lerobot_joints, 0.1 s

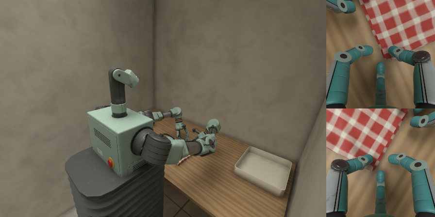R joints 65 8 -42 42 109 -117 64, 614 -65 838, -17 45 -88, 98 0 -19, 34, tips 0 -25 147, 22 13 147, -21 12 147. L joints 67 7 -47 36 110 -113 60, 621 61 835, -17 -45 -88, -98 0 18, 34, tips 0 25 146, 22 -12 147, -22 -12 147. Torso joints 356. Base. Camera -294 -566 1531, 68 64 -36, 69 -72 2
{"right_j1.pos": 64.5, "right_j2.pos": 8.1, "right_j3.pos": -42.1, "right_j4.pos": 42.0, "right_j5.pos": 108.7, "right_j6.pos": -116.9, "right_j7.pos": 64.3, "right_grip.pos": 24, "right_thumb_x.pos": 0.0, "right_thumb_y.pos": -25.1, "right_thumb_z.pos": 146.5, "right_index_x.pos": 21.5, "right_index_y.pos": 12.5, "right_index_z.pos": 146.7, "right_middle_x.pos": -21.2, "right_middle_y.pos": 12.5, "right_middle_z.pos": 146.9, "left_j1.pos": 67.1, "left_j2.pos": 6.8, "left_j3.pos": -46.5, "left_j4.pos": 36.1, "left_j5.pos": 109.9, "left_j6.pos": -112.8, "left_j7.pos": 59.6, "left_grip.pos": 24, "left_thumb_x.pos": 0.0, "left_thumb_y.pos": 25.1, "left_thumb_z.pos": 146.4, "left_index_x.pos": 21.6, "left_index_y.pos": -12.5, "left_index_z.pos": 147.1, "left_middle_x.pos": -21.6, "left_middle_y.pos": -12.5, "left_middle_z.pos": 146.8, "t1.pos": 355.6, "forward.pos": 0.0, "left.pos": 0.0, "turn_left.pos": 0.0}

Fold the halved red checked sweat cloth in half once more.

{"right_j1.pos": 64.0, "right_j2.pos": 9.3, "right_j3.pos": -42.0, "right_j4.pos": 45.6, "right_j5.pos": 108.3, "right_j6.pos": -116.2, "right_j7.pos": 65.1, "right_grip.pos": 27, "right_thumb_x.pos": 0.0, "right_thumb_y.pos": -28.2, "right_thumb_z.pos": 146.5, "right_index_x.pos": 24.1, "right_index_y.pos": 14.1, "right_index_z.pos": 146.7, "right_middle_x.pos": -24.3, "right_middle_y.pos": 14.0, "right_middle_z.pos": 146.9, "left_j1.pos": 66.4, "left_j2.pos": 8.2, "left_j3.pos": -46.5, "left_j4.pos": 39.9, "left_j5.pos": 109.4, "left_j6.pos": -111.8, "left_j7.pos": 60.5, "left_grip.pos": 27, "left_thumb_x.pos": 0.0, "left_thumb_y.pos": 27.8, "left_thumb_z.pos": 147.0, "left_index_x.pos": 23.9, "left_index_y.pos": -14.3, "left_index_z.pos": 147.1, "left_middle_x.pos": -23.4, "left_middle_y.pos": -13.4, "left_middle_z.pos": 146.8, "t1.pos": 355.6, "forward.pos": -0.2, "left.pos": 0.0, "turn_left.pos": 0.0}
